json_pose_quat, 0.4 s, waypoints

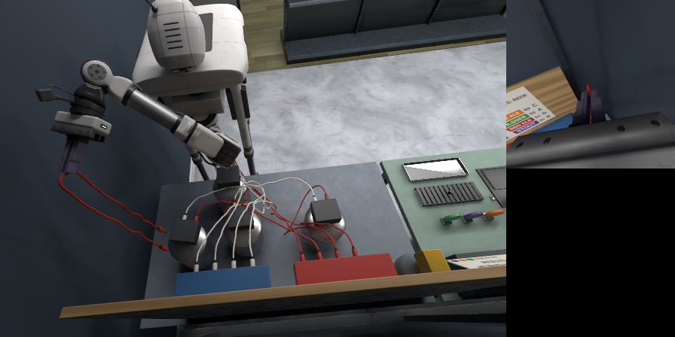R 646 -207 1501, 88 -31 -37, -33 -94 1, 5. Base. Camera 967 223 1910, -54 -3 -84, 8 99 -9
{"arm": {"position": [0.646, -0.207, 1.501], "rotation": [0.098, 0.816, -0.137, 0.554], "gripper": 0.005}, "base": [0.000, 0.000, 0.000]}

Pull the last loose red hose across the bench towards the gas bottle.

{"arm": {"gripper": 0.000}}
